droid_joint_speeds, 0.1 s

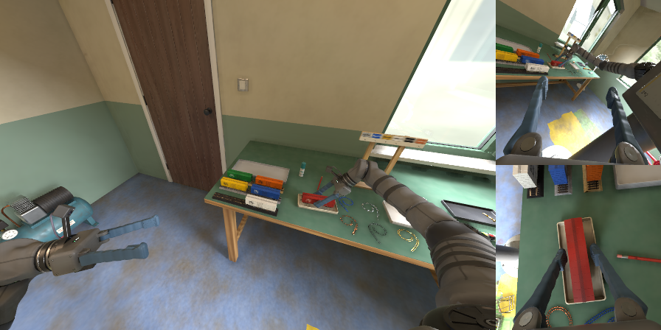R joints 37 60 -32 63 -110 90 -101, 572 -517 36, 28 46 -84, 86 -51 1, 50. L joints 7 37 3 119 -87 89 -58, 408 147 269, 6 -100 -7, -91 -8 41, 124. Camera 105 -24 645, 79 -23 -56, -27 -96 0

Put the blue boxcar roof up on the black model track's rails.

[0.09, 0.11, -0.02, 0.14, 0.00, 0.12, 0.09, 0.60, 0.00, 0.00, 0.00, 0.00, 0.00, 0.00, 0.00, 0.00]
